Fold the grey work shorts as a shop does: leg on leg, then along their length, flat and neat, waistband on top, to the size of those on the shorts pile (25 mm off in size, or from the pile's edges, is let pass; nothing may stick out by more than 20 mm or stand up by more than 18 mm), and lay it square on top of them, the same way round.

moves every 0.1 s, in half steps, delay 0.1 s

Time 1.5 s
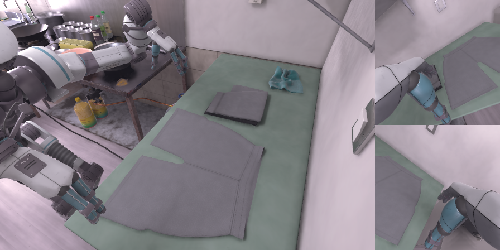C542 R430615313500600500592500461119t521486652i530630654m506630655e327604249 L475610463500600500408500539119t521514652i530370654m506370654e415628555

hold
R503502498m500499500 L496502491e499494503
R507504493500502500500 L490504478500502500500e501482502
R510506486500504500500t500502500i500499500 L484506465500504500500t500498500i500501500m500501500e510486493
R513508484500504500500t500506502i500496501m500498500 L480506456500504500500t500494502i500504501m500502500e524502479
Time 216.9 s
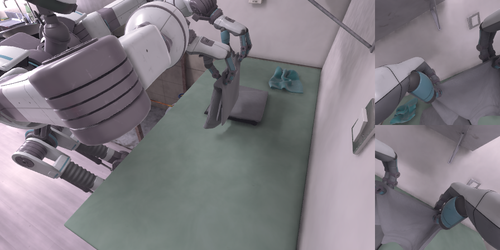C542 R528598416528596501589475461003t522547652i530571654m505571653e470540312 L548599459518596479411525538002t523450652i530428654m506428654e448559574

R499496523 L497496524
R498496528 L498496528
R498496533 L498494533
R498496533 L496496534
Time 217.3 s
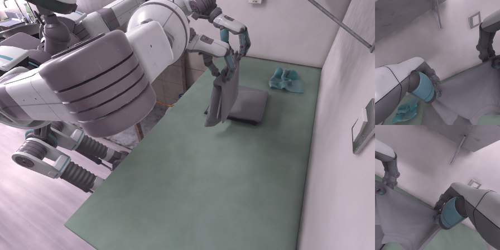C542 R527598421527596501589475461003t522547652i530571654m505571653e472539318 L548598464518596479411525538002t523450652i530428654m506428654e444560577

R498494536501498502500 L496496537501498502500
R497494538 L497496541
R496494544 L496494544e472498516
R495496547 L495496547
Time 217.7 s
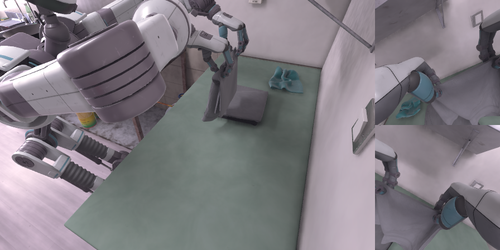C542 R527597428527596502589476461003t522547652i530571654m505571653e476538325 L547597471518596479410524537002t523450652i530428654m506428654e439561580

R495496549 L494494548
R497498548 L493496551
R497496548500498500500 L496496551499498503500
R496496551 L494498552
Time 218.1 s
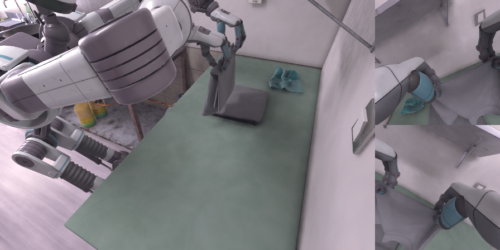C542 R526597437527596502589476461003t522547652i530571654m505571653e479538332 L546597480518596479410524537002t523450652i530428654m506428654e434562584

R496496551 L494498552
R494498552501500502500 L494498555
R494500555501498502500 L494498555e467504515
R494500555 L494498555501498502500
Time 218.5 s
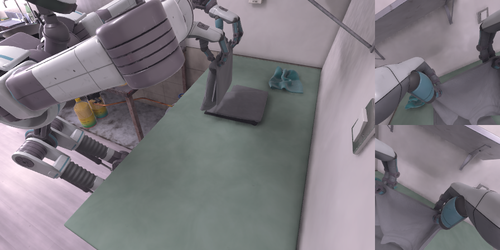C542 R526596447526596502590477462003t522547652i530571654m505571653e482537342 L545596491517596479410523536002t523450652i530428654m506428654e427565587

R494500555e509492556 L494498555
R494500555 L492500556
R494500555501498502500 L492502556
R494500552 L494502555501498502500
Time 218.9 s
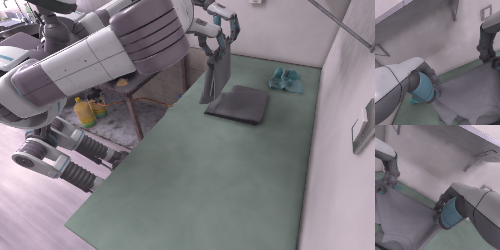C542 R524596459526597502590477463003t522547652i530571654m505571653e484536353 L544596502516597480409523536002t523450652i530428654m506428654e420567590

R496502544 L495502547
R496502537 L497500538
R496502529 L496502529
R497502524501500502500 L495502525501500502500
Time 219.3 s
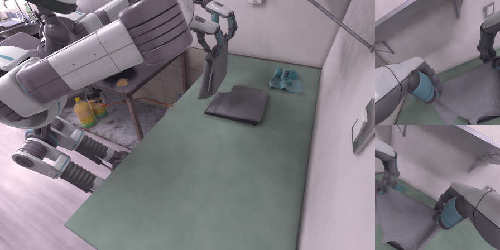C542 R523597469525597503590478463003t522547652i530571654m505571653e486536364 L542597513516597480409522535002t523450652i530428654m506428654e414570593

R497510517502498503500 L496508519502500503500
R499516513502498503500 L499514513502500503500
R500520507502500503500 L500522507502500503500
R501518504502500503500 L501522504502500503500
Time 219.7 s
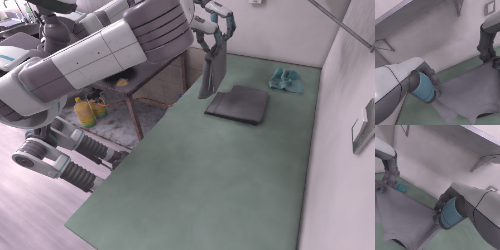C542 R523599472523597504591480464003t523547652i530571654m505571653e486538366 L542599516514597481409520535002t523450652i530428654m506428654e413570593

R499512503 L499514503
R498504501501500502500 L498504501
hold
hold
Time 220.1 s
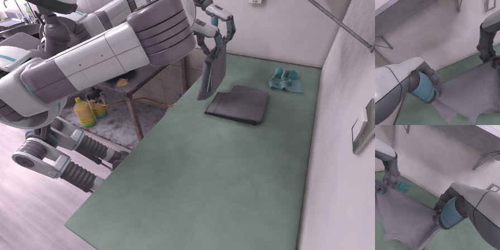C542 R523602473521598505591482463003t522547652i530571654m505571653e487540366 L542602517513598482408518535002t523450652i530428654m506428654e413571593

hold
hold
R500500500
hold
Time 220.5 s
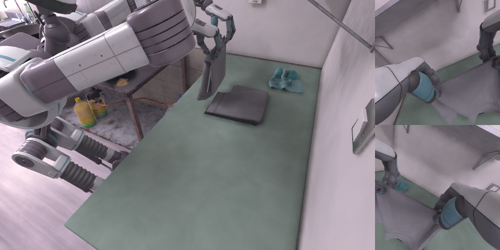C542 R523602473521598505591482463003t522547652i530571654m505571653e487540366 L541602517513598482408518535002t523450652i530428654m506428654e413571593

hold
hold
hold
hold
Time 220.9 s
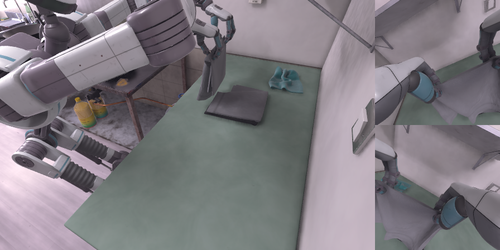C542 R523602473521598505591482463003t522547652i530571654m505571653e487540366 L541602517513598482408518535002t523450652i530428654m506428654e413571593

hold
hold
hold
hold
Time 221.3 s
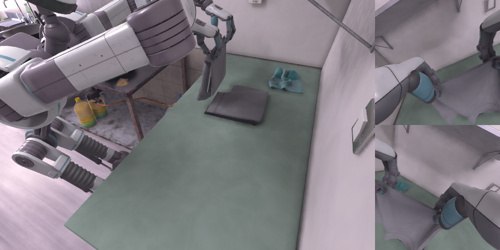C542 R523602473521598505591482463003t522547652i530571654m505571653e487540366 L542602517513598482408518535002t523450652i530428654m506428654e413571593

R500500500 L500500500
R502506499 L502506499499500503500
R503512498501500502500 L503512498e503492498
R507518495501500504500 L508518497502500503500
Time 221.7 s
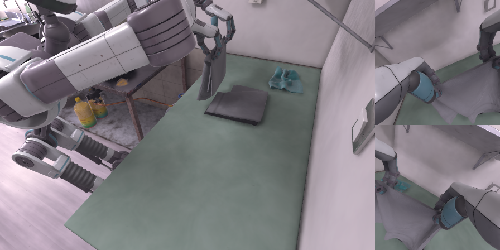C542 R523602473521598505591482463003t522547652i530571654m505571653e487540366 L542602517512598482408518535002t523450652i530428654m506428654e414571593

R508520494501500504500 L508520497502500503500
R509522496501500504500 L509524496501500504500
R509524496502500503500 L509526496501500504500
R511526495503500505500 L512526497503500505500
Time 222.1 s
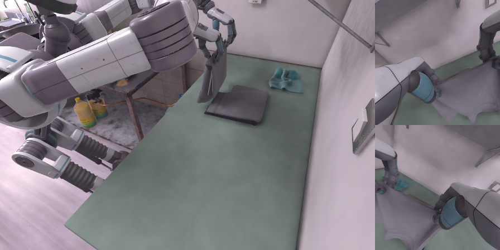C542 R524606472518598506592485463003t522547652i530571654m505571653e488543365 L543607516509598483408515535002t523450652i530428654m506428654e416570592

R514528493502500506500 L513528494503500505500
R519530492503500508500 L518530490503500508500
R520530491503500508500 L520530491503500508500
R525532490505500507500 L525530490503500508500
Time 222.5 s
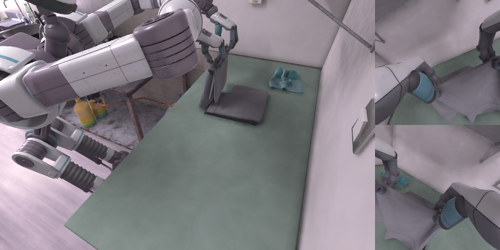C542 R527612471514599507592489463003t522547652i530571654m505571653e489547363 L546612515505599484407511536002t523450652i530428654m506428654e420570591

R527532489503500508500 L527530489505500507500
R528530488504500509500 L528532488505500507500
R530530487504500509500 L530530487503500508500
R531530486505500507500 L533530487503500508500e545494477
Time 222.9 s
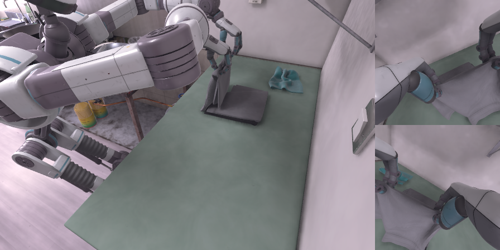C542 R532619470508599509593496463003t522547652i530570654m505571653e490552360 L551619513500599487407505536002t523450652i530428654m506428654e428569587

R533530485503500505500 L533530487503500508500e540490477
R533530485503500505500 L533528485505500507500
R533530485503500508500 L534528486505500507500
R534526486503500508500 L536526485503500505500
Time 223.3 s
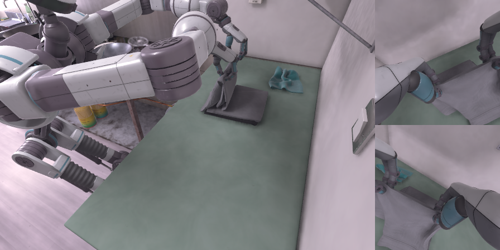C542 R538625467504599512593501463003t522547652i530570654m505571653e491558357 L557625511494599489407498536002t523450652i530428654m506428654e437568583

R534526486502500506500 L534528486502498506500
R531526486503500505500 L531528486
R531524486 L531524489502500503500
R530524487502500503500 L530524487502500503500
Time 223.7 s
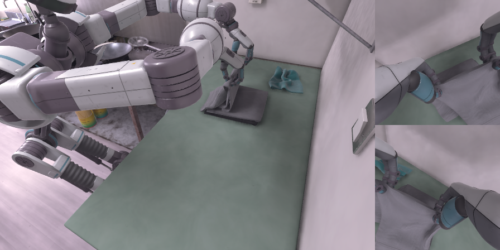C542 R546631464498599514593507463003t522547652i530570654m505571653e492563355 L565632507490599490407494535002t523450652i530428654m506428654e447569576

R530524487502500503500 L529524485503500505500
R528524488502500503500 L527524489e534498475
R525522488502500503500 L527520489502500503500
R522518490502500503500 L523518491
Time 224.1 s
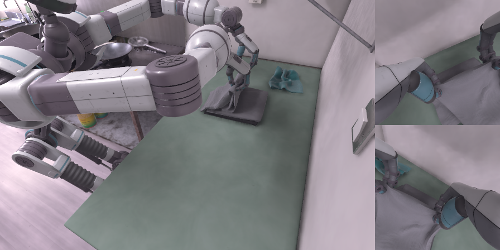C542 R552636461496599515592510463003t522547652i530570654m505571653e492567354 L571637505486599492407490536002t523450652i530428654m506428654e454569571

R520516491502500503500 L522516490501500502500
R519516492 L520516494501500502500
R517514493501500502500 L516516492501500502500
R515512494 L515514494501500502500
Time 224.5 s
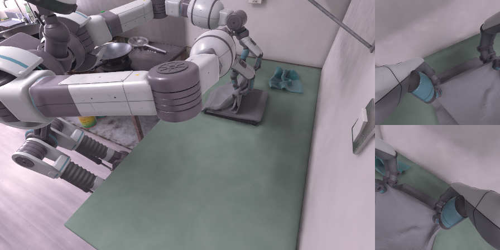C542 R556640460494599516592512463003t522547652i530570654m505571653e492570353 L575640503484599493407488535002t523450652i530428654m506428654e459571567

R511510495499500503500 L513510494
R507506495 L508504497
hold
hold
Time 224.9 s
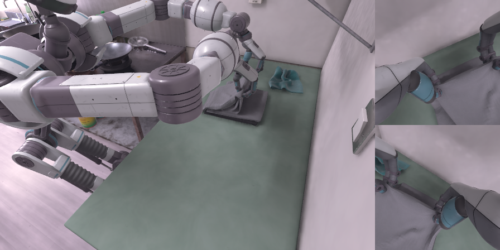C542 R558642459492598516592513463003t522547652i530570654m505571653e492571354 L577642502484598493407487536002t523450652i530428654m506428654e460571565

hold
R500500500
L502502499501500502500
R506506498501500502500 L506506498
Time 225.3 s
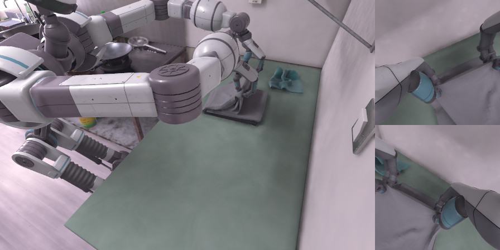C542 R558642459492598516592513463003t522547652i530570654m505571653e492571354 L577642502484598493407487535002t523450652i530428654m506428654e460571565

R511510495 L511510495502500503500
R516516492502500503500 L517516493501500504500
R520518491502500503500 L521518488501500504500
R524522489503502505500 L524524489503500505500
